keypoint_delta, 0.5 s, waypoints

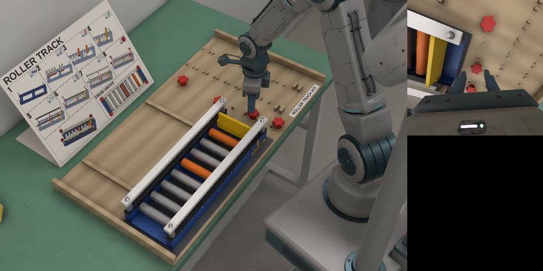R 99 1188 1151, 0 100 -1, 18 1 98, 41. Base. Camera 2088, -3 76 65, 100 4 0

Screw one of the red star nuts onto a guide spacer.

R504550503504500500498499501 B500500500
